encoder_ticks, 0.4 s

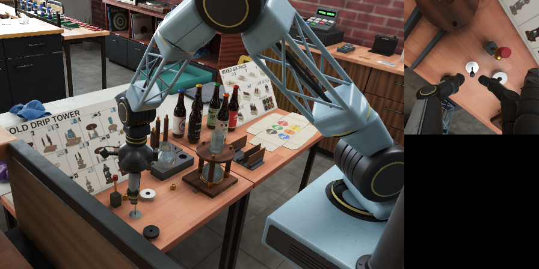R joints -52 44 -35 112 43 37 32, 612 253 94, 0 1 -100, 73 -68 0, 30, tips 0 -28 176, 30 121 160, 0 26 178, -30 125 157. Torso joints 505. Base. Camera -95 791 772, 58 -67 -46, -72 -69 10
1454,2549,1644,3327,2533,2471,2410,30,0,-28,176,30,121,160,0,26,178,-30,125,157,505,0,0,2048

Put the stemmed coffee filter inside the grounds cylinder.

1477,2572,1672,3326,2554,2445,2390,19,0,-21,176,30,124,157,0,20,178,-30,125,157,505,0,0,2048
